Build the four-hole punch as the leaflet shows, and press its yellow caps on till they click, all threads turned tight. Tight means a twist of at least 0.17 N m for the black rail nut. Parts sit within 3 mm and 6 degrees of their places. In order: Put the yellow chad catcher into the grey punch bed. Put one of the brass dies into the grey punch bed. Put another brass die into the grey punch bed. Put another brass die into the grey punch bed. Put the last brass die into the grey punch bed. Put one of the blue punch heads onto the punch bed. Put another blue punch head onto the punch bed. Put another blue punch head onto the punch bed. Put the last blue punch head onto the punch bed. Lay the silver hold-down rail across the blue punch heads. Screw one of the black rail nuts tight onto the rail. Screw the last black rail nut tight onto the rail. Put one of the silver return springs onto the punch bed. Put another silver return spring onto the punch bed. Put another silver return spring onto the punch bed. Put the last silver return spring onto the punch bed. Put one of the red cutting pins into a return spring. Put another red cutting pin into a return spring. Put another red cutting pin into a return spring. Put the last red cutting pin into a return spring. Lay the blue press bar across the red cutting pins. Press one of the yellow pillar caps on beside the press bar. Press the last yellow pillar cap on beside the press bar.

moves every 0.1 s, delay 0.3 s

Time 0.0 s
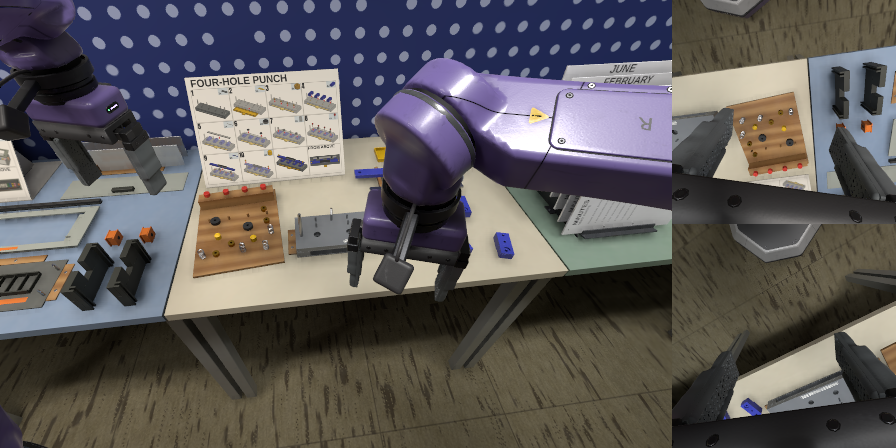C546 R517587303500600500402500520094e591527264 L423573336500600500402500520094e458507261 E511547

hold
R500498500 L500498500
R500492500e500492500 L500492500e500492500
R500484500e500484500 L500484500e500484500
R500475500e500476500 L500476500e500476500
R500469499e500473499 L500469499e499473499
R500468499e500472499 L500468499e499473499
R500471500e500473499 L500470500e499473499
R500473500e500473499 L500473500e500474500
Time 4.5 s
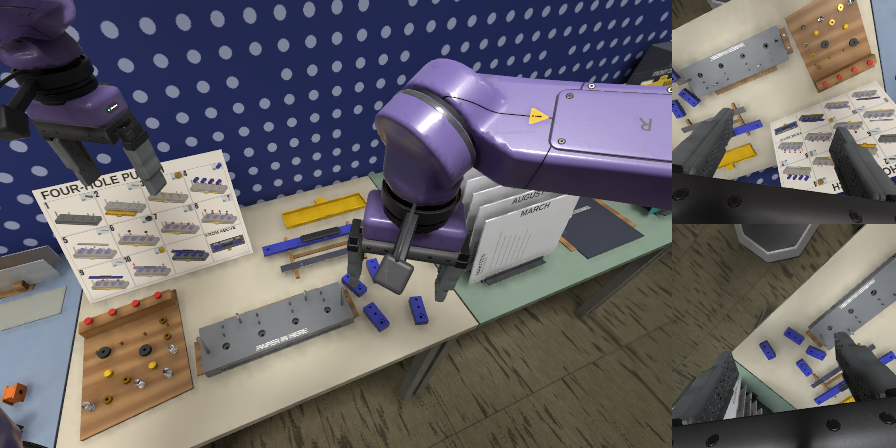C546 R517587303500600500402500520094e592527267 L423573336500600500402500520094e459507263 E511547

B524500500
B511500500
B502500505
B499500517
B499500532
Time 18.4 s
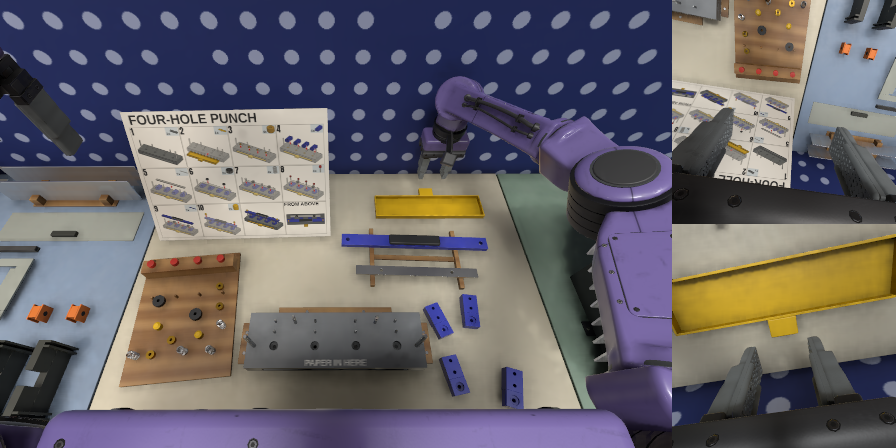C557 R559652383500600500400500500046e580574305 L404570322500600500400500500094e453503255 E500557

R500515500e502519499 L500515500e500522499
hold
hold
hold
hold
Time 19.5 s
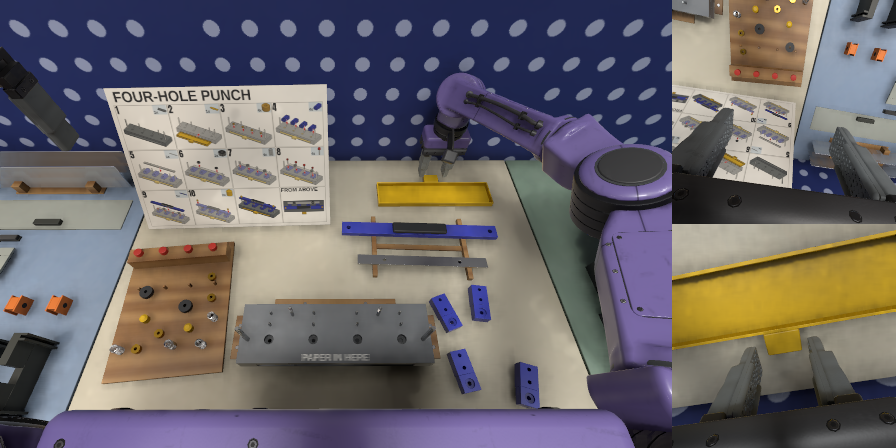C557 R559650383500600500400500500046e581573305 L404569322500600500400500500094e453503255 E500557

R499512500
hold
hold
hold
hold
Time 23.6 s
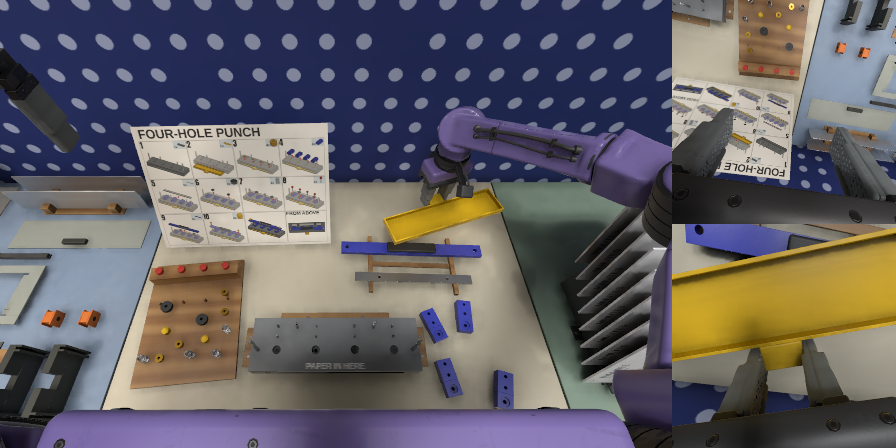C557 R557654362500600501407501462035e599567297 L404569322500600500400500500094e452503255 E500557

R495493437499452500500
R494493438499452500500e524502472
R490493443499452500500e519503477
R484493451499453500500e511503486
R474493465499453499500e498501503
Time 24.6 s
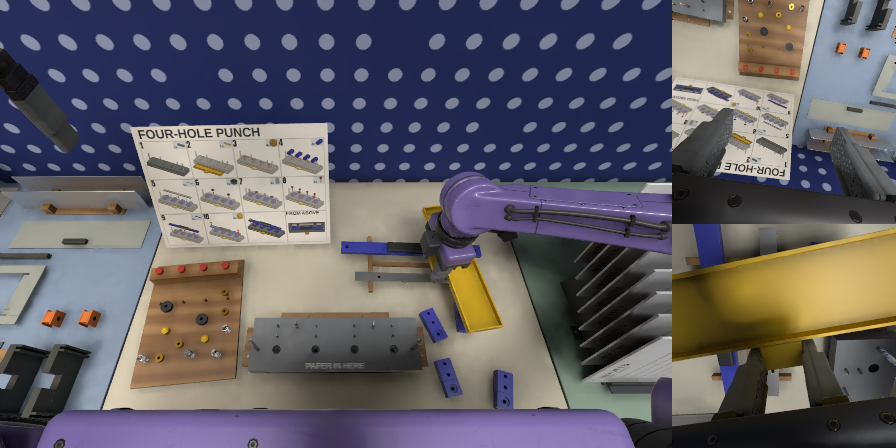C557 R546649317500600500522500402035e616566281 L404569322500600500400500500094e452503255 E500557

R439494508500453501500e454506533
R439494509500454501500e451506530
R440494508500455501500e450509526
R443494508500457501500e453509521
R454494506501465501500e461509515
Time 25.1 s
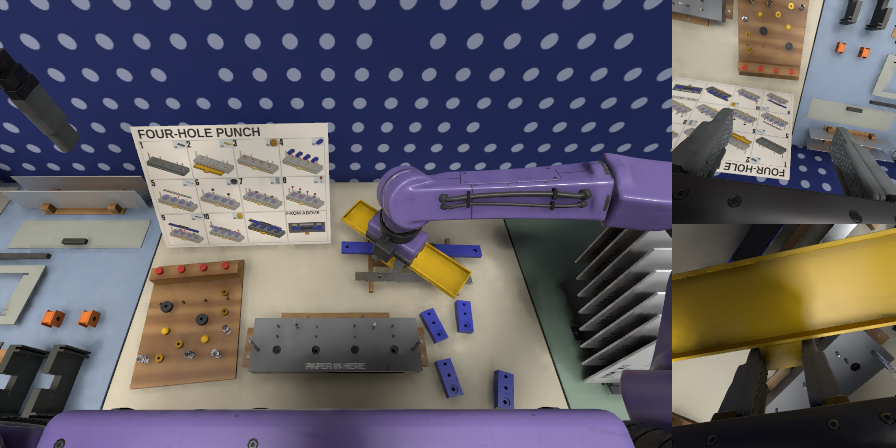C557 R522646319501600500580499440035e599566297 L404569322500600500400500500094e453503255 E500557

R466496505501474501500
R481497503501486501500
hold
hold
R500500500500500500500
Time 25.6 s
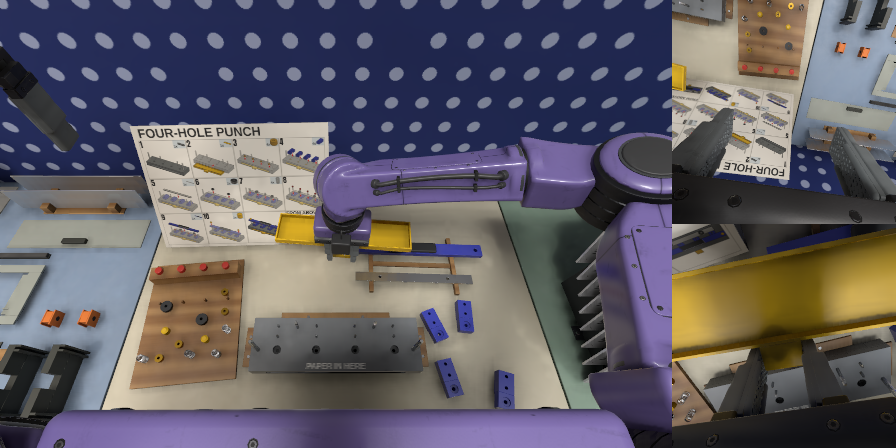C557 R499643322500600500600500497035e579569306 L404569322500600500400500500094e453503254 E500557

hold
B499500500
R500499500 B491500500
B476500500
R500498498501500500500 B460500500
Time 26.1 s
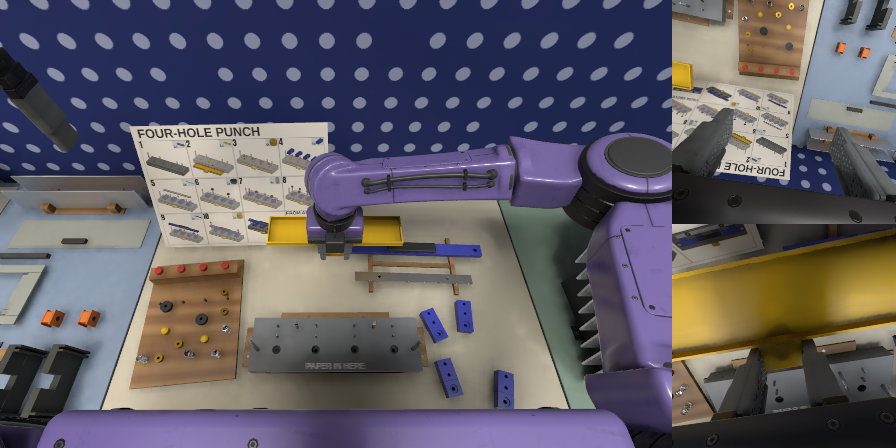C557 R498643322500600500600500500035e578569306 L404569322500600500400500500094e453503254 E500557

B450500500
B448500500
B453500500
B464500500
B481500500
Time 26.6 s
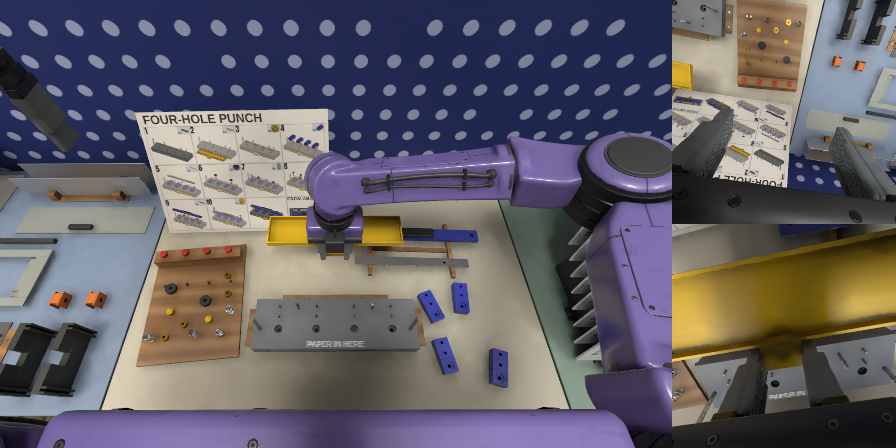C557 R498643322500600499600500500035e578569305 L404569322500600499400500500094e453503254 E500557

hold
hold
hold
hold
hold
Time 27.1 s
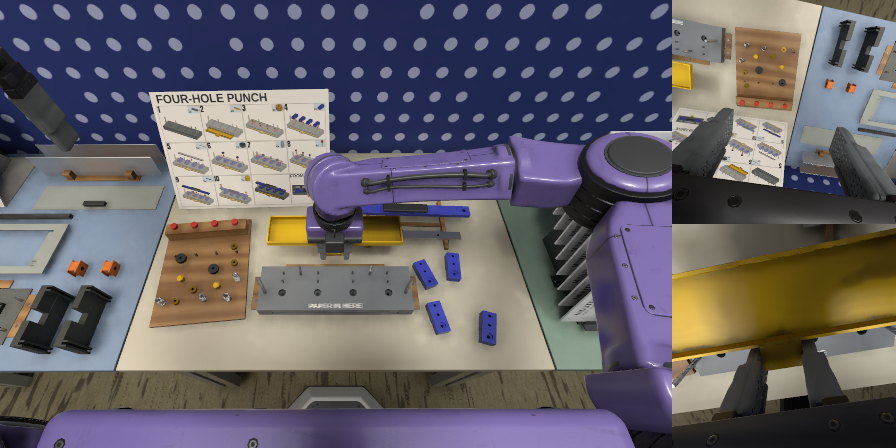C557 R498643323500600501600500500035e578569307 L404568322500600500400500500094e453503256 E500557

R500502498
R500507501
R501511502
R501510501
hold
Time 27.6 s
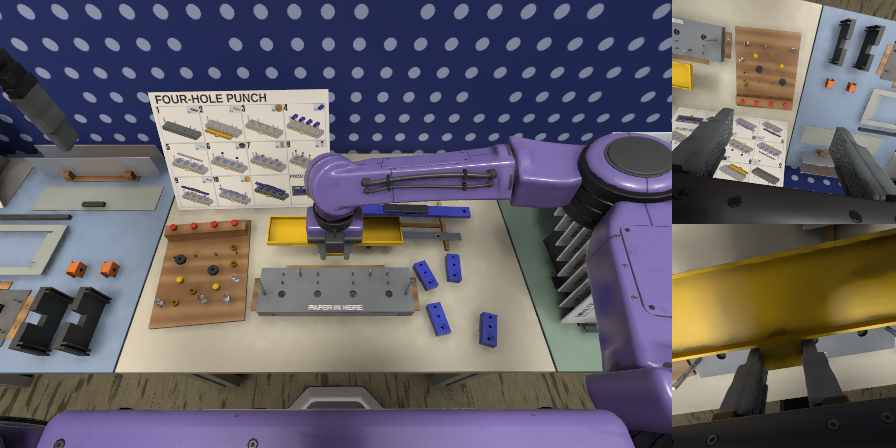C557 R498643323500600500600500500035e578570307 L404568322500600500400500500094e453503255 E500557

R500502499
hold
hold
hold
R500504490
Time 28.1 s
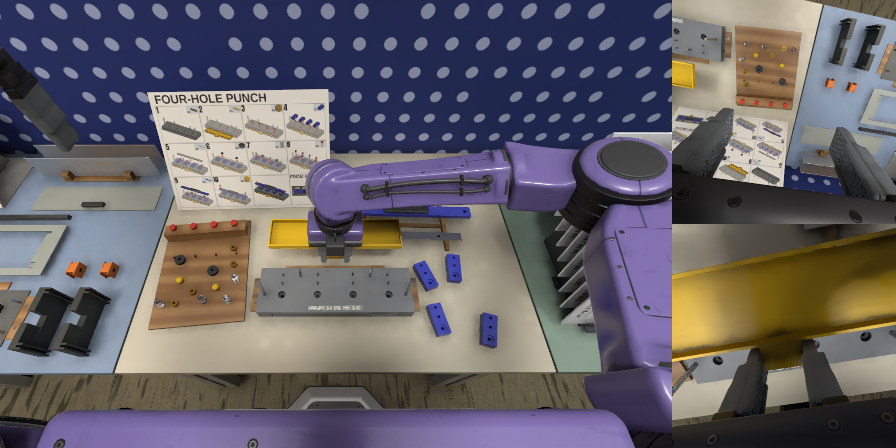C557 R498646323500600500600500500035e578571306 L404568322500600500400500500094e453503255 E500557

R500508478
R500514460e502504500
R501518448e502508499
R501523439e499512500
R501526436e493513501
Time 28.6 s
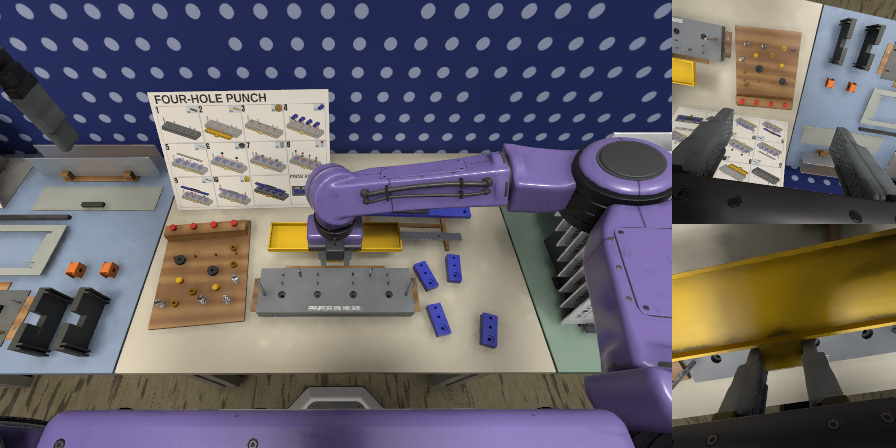C557 R498648320500600500600500500035e578571306 L404569322500600500400500500094e453503254 E500557

R500529436e488516502
R500530436e483519502
R500535442e481522502
R500539449e479528500
R500541467e484529498
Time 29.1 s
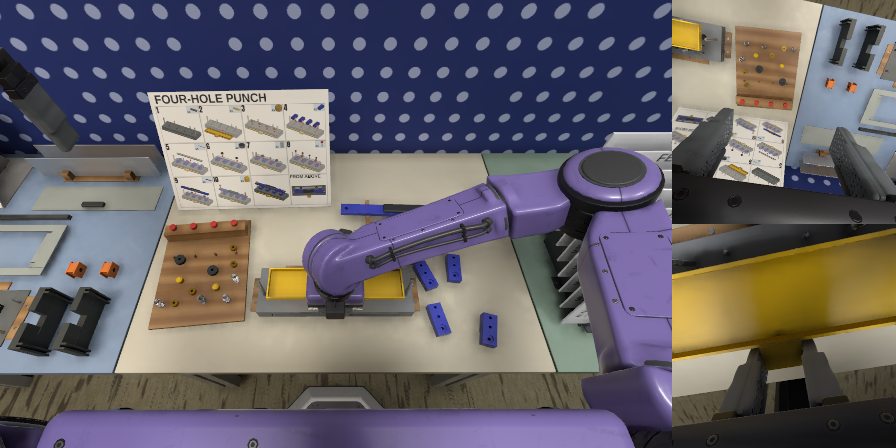C557 R498658295500600500600500500035e576575306 L404568322500600500400500500094e453503255 E500557

R500538485e491527496
R501527501500500500500
R501514509
R500504513
R500500512
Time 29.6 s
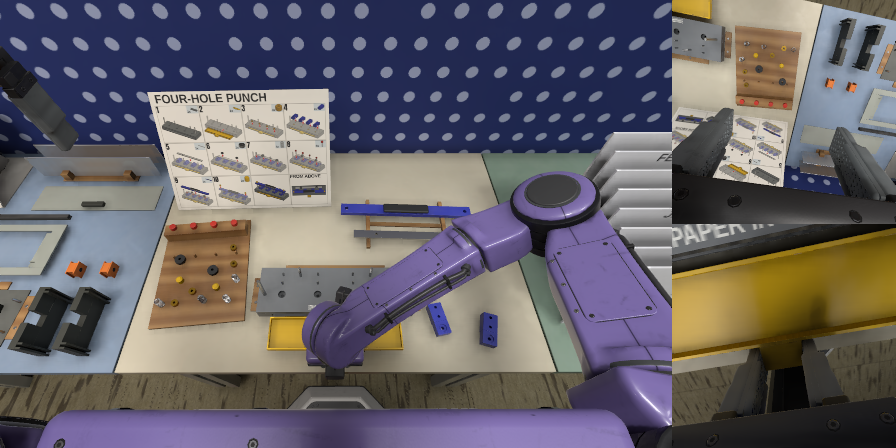C557 R497674277500600500600500500035e569587306 L404568322500600500400500500094e453503255 E500557

R500499509
hold
hold
hold
hold
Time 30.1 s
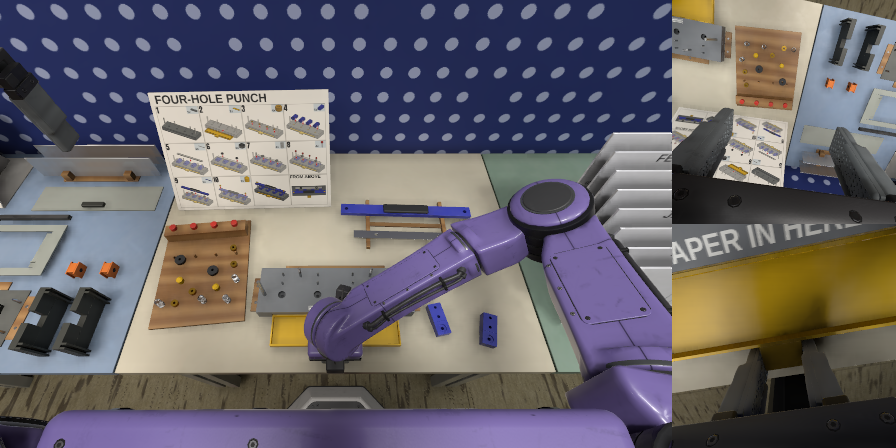C557 R498678280500600499600500500035e570588306 L404569322500600500400500500094e453503255 E500557

R500500502
R500500500
R500500498
R500500496
hold
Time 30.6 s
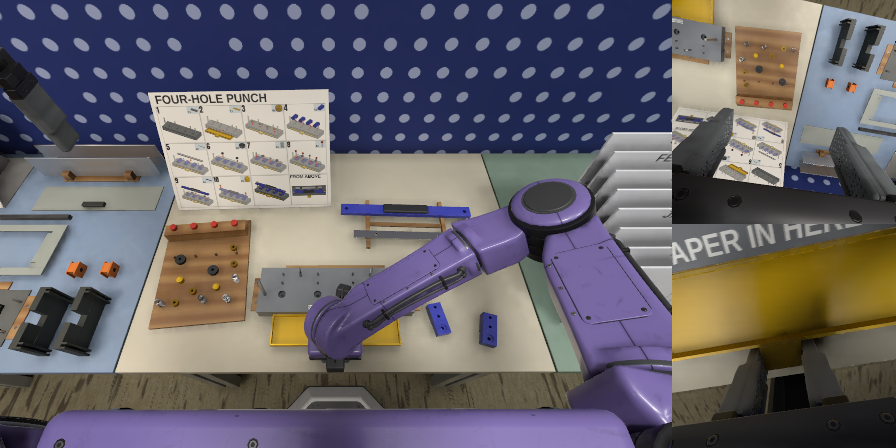C557 R498678280500600499600500500035e570588306 L404569322500600500400500500094e453503255 E500557

hold
R500500501
R500500504e503503499
R500500506
R500500507
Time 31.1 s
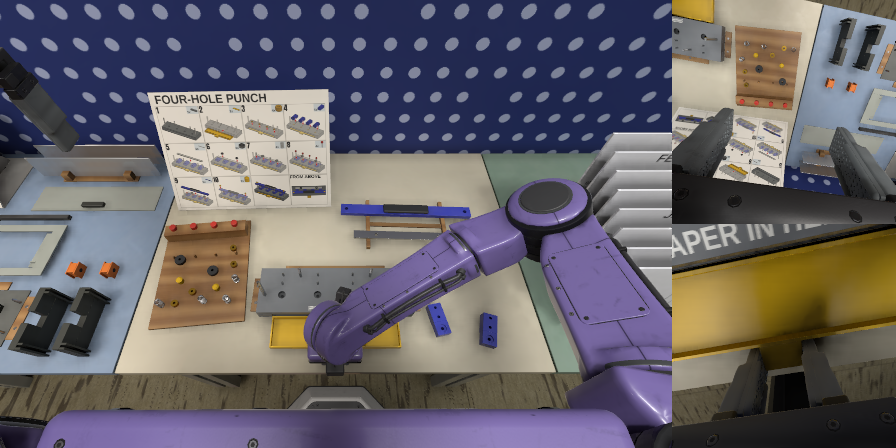C557 R498678279500600500600500500035e569588306 L404569322500600500400500500094e453503255 E500557

hold
hold
hold
hold
R500500502
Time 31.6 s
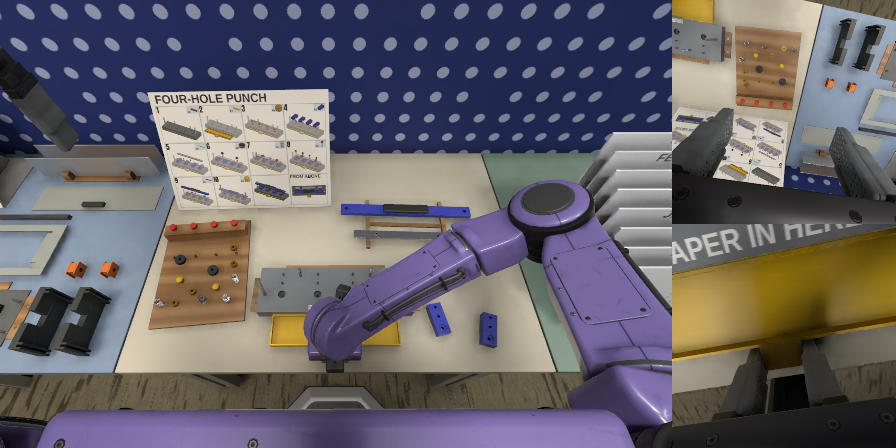C557 R498678280500600499600500500035e570589306 L404568322500600500400500500094e453503255 E500557

R500499500
R500499498
R500498496
hold
hold
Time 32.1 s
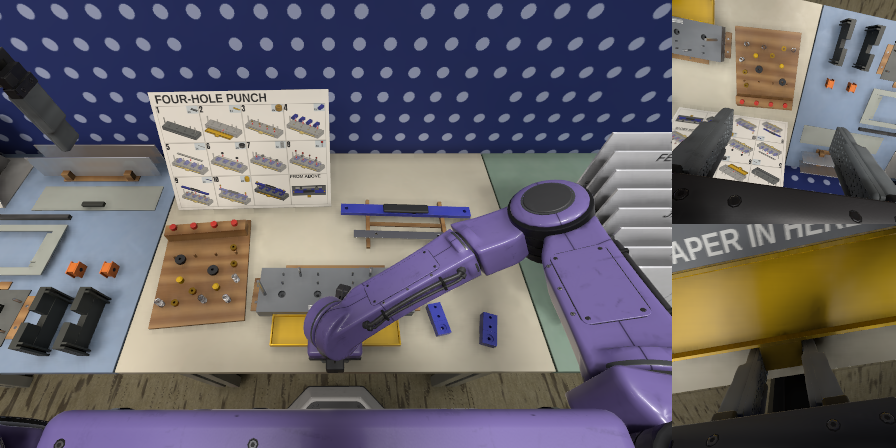C557 R498678280500600499600500500035e570589306 L404568322500600500400500500094e453503255 E500557

R500499501
R500499504
R500499506
R500500507
hold
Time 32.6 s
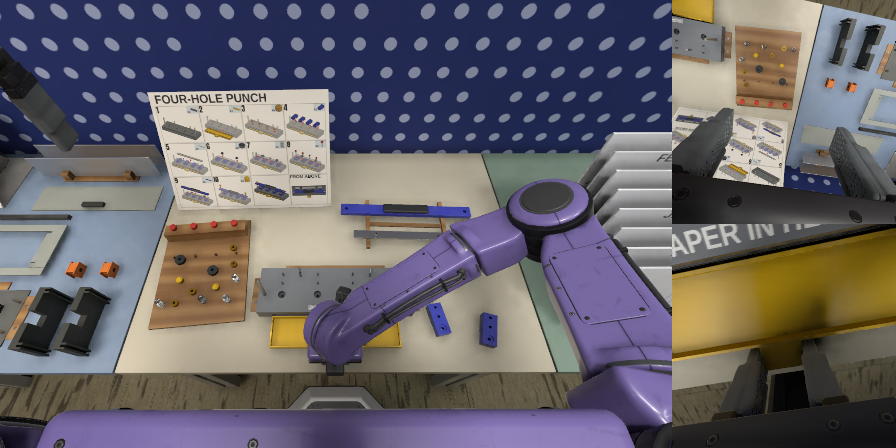C557 R498677279500600500600500500035e569588306 L404568322500600500400500500094e453503255 E500557

hold
hold
hold
hold
hold
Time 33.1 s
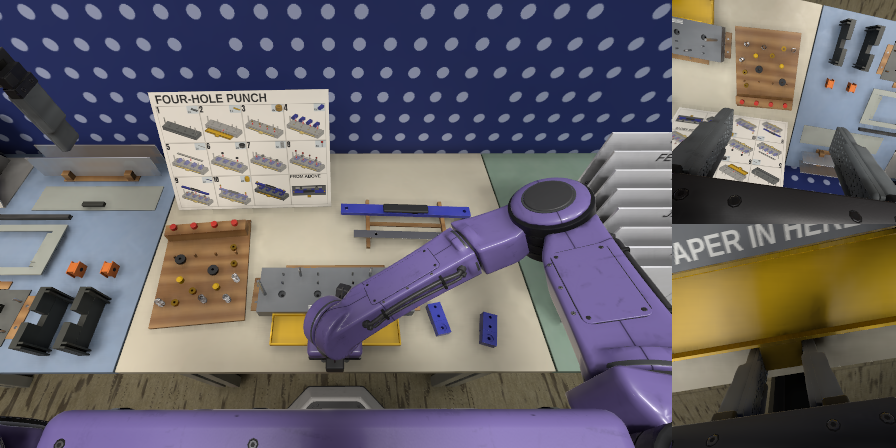C557 R498677281500600499600500499035e570588307 L404568322500600500400500500094e453503255 E500557

hold
R500499499
R500499499
hold
hold
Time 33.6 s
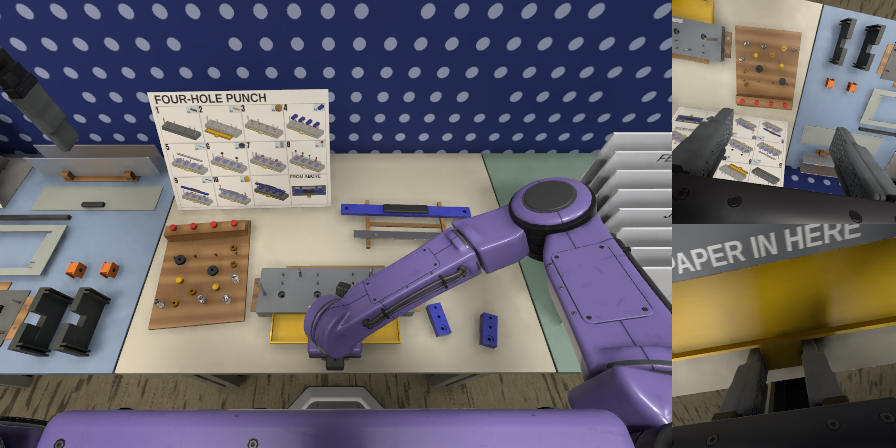C557 R498677281500600500600500500035e570588306 L404568322500600500400500500094e453503255 E500557

hold
hold
R501499508
R501499517e505500499
R500499526
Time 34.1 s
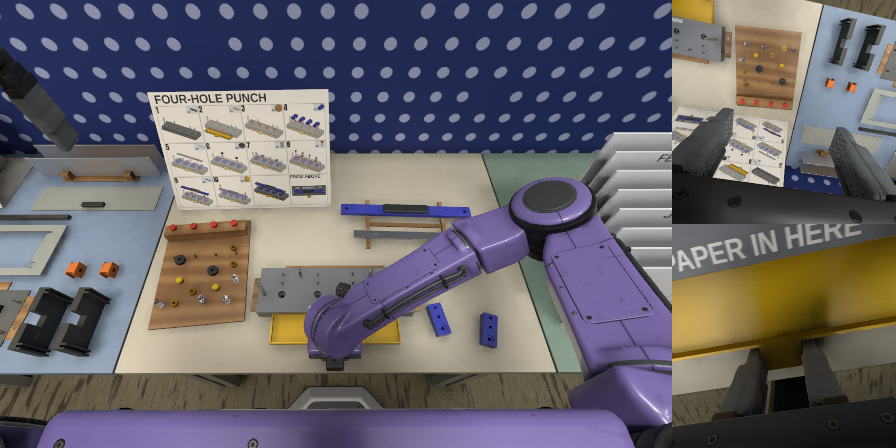C557 R497677281500600500600500500035e570588306 L404568322500600500400500500094e453503255 E500557

R500499528
R500499529
R500500528
R500500522e503501499
R500500516e503502499
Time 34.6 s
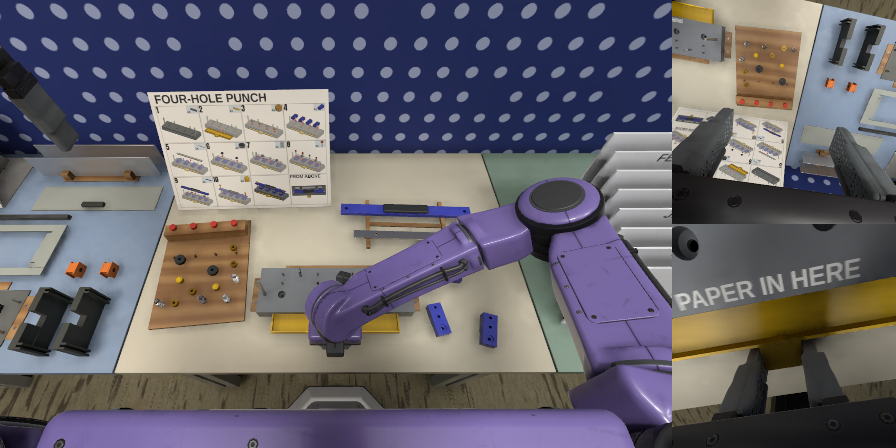C557 R498677289500600499600500500035e572587306 L404568322500600500400500500094e453503254 E500557

Re500500500
R500499503
hold
hold
hold
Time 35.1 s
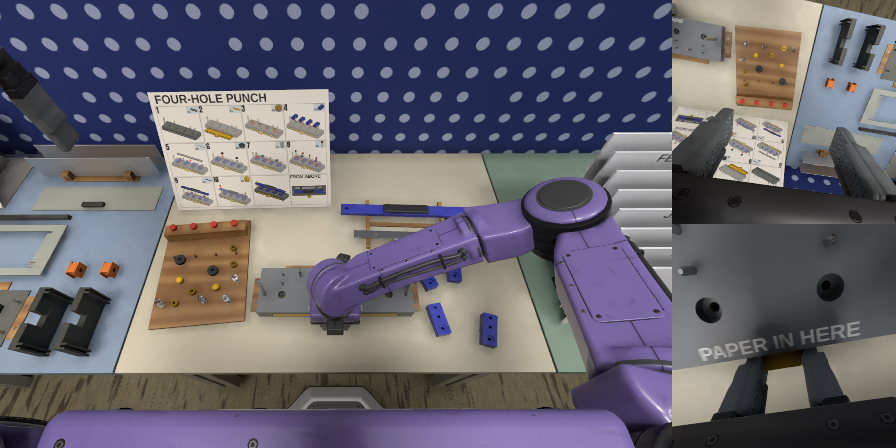C557 R498677297500600500600500500035e573586306 L404568322500600500400500500094e453503255 E500557

R500500501500500500511
hold
hold
hold
R500495499
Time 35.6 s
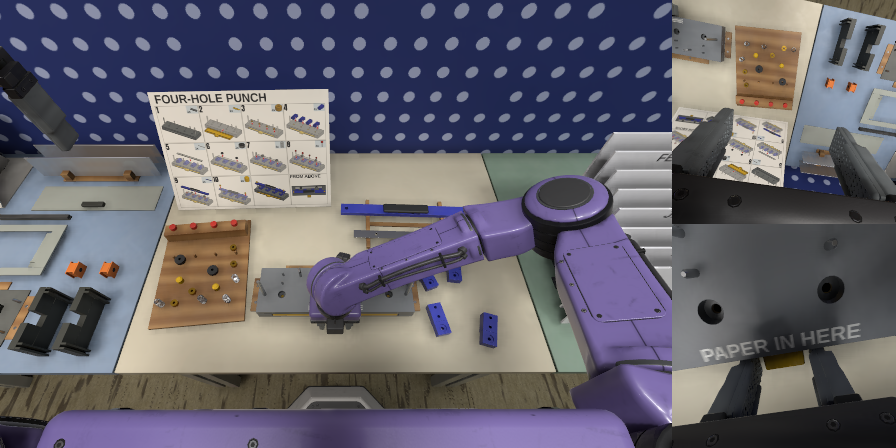C557 R498677297500600500600500500046e573586306 L404568322500600500400500500094e453503255 E500557

R500486499
R502474500500502500500e506486501
R504465501500504500500e509479501
R514463504500515500500e519476498
R529467509500532499500e532473494
R544471513500548499500e544471488
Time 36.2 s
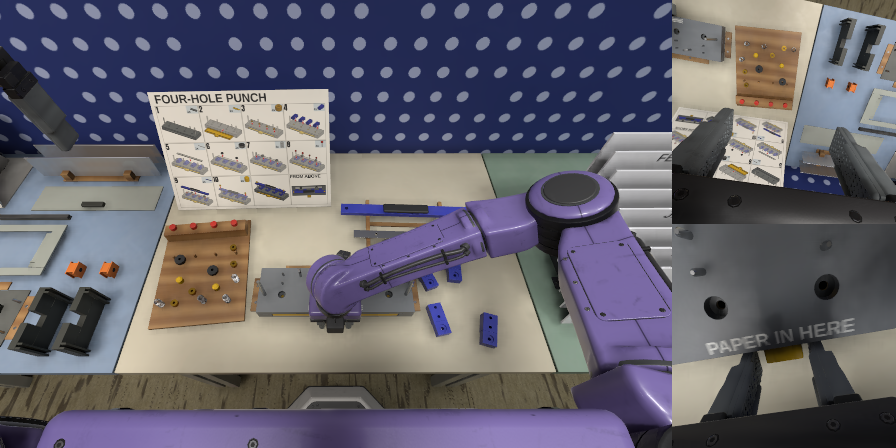C557 R498673297500600500600500499046e574584306 L404568322500600500400500500094e453503255 E500557

R553472516500559500500e553470480
R558471517499563500500e556471473
R559470517499566500500e555472467
R559471517499566499500e554474462
R559472517500566499500e549479458
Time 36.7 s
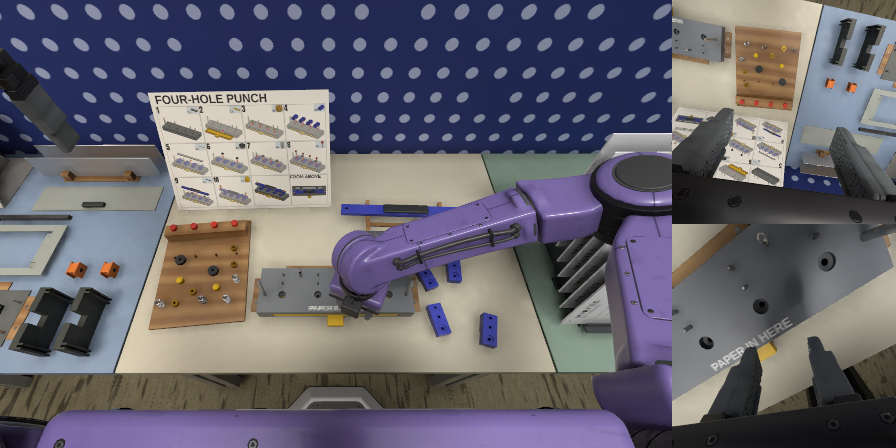C557 R510659301500600500588500453046e588572302 L404569322500600500400500500094e453503255 E500557

R559473517499566499500e547484454
R560474517499566499500e543488451
R560474517499567500500e537492450
R560475517500567499500e532497451
R559474517500566499500e527501453
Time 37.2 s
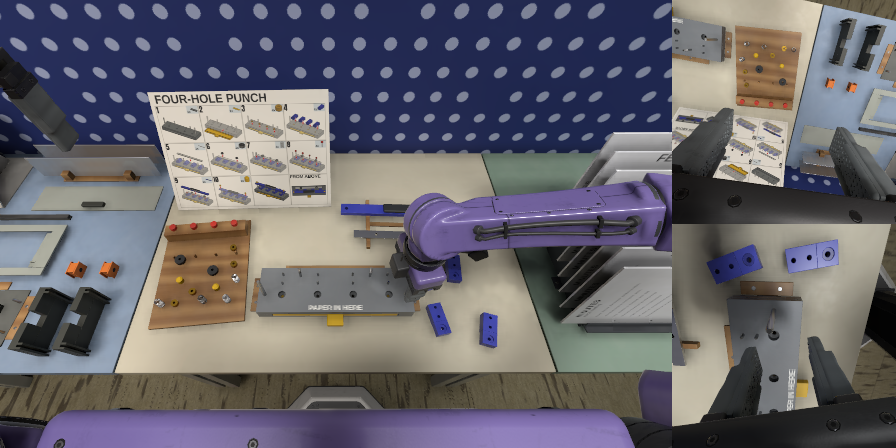C557 R535647308499600500511500401046e611562286 L404569322500600500400500500094e453503255 E500557

R559475517499566499500e522504456
R557476517499563500500e518507460
R553478516499558500500
R544482513499548499500
R532487509499535499500
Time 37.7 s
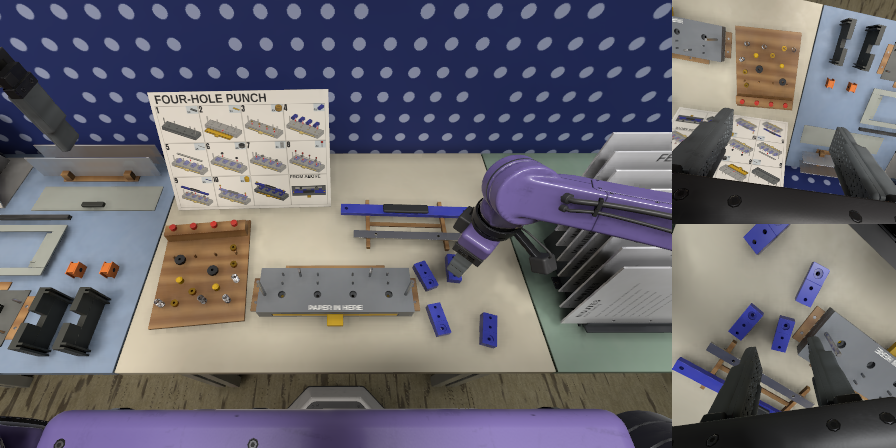C557 R563634316499600500418500443046e627562261 L404568322500600500400500500094e452503255 E500557

R520492506500522499500
R510496503500511499500
hold
hold
hold
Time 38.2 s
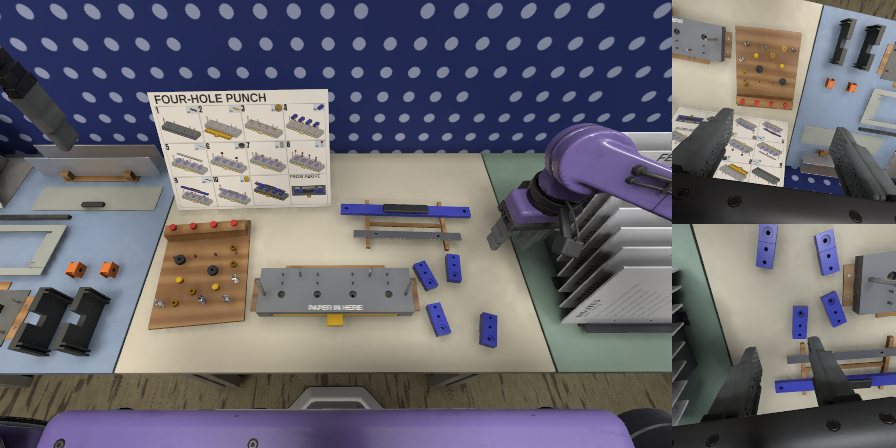C557 R578628320499600500400499496046e629564254 L404568322500600500400500500094e452503255 E500557

hold
hold
R500501501
hold
hold
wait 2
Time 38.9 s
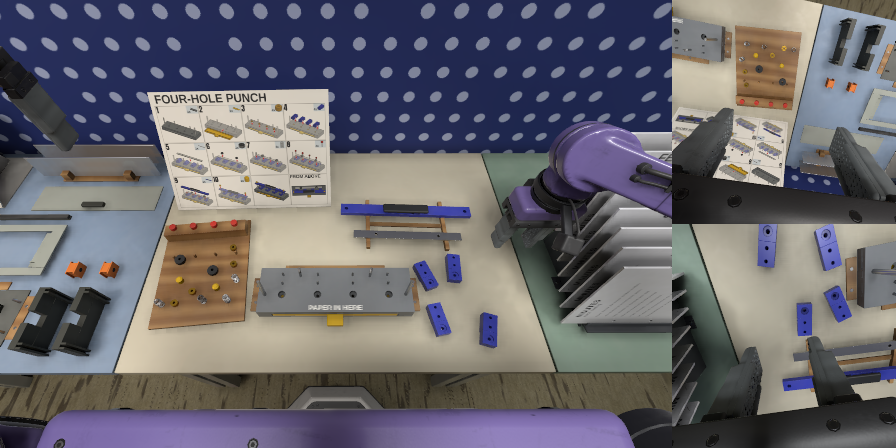C557 R579628321500600500400500500046e629564254 L404568322500600500400500500094e453503255 E500557

L501504499499500500500
L503512498495500499500e493499504
L507525496490500498500e486499509
L511538493484501497500e476499514
L515550489479502497500e469501519
L520557485475503498500e460504523
L525561482474505499500e453508526
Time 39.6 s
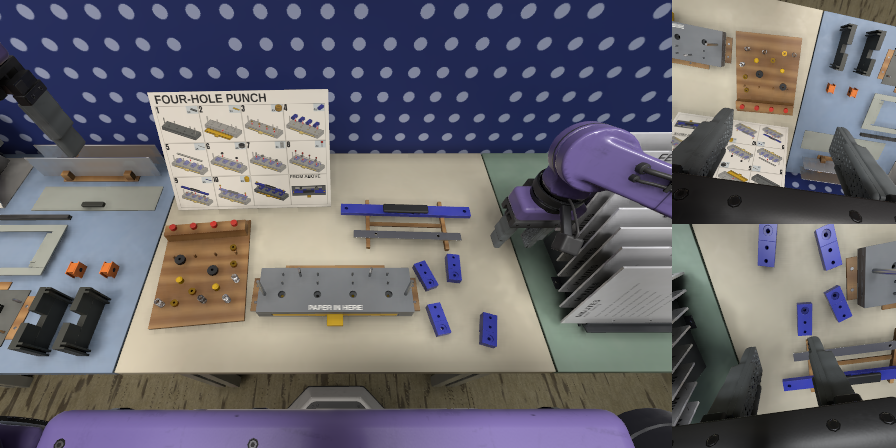C557 R579628321500600500400500500046e629564254 L405572322501600495400501500094e451503256 E500557

L529560480475508501500e447512528
L532557481478511502500e442518528
L534550485484513503500e439523527
L535543491491513503500e437530524
L535534499499512502500e436534519
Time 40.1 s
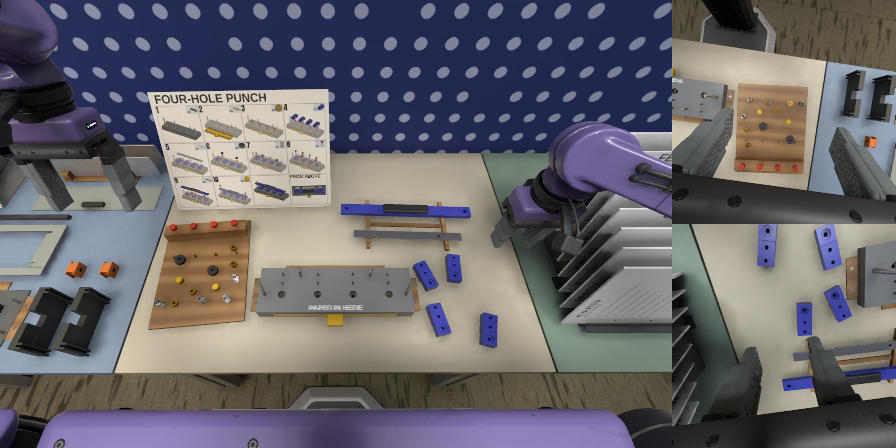C557 R579628321500600500400500500046e629564254 L415598314500590457400504506094e429507268 E500557

L534525507507509501500e437539514
L531516517514505500500e439542508
L527507524520500498500e443543502
L521498531524495497500e448543496
L514490534526491496500e454540491
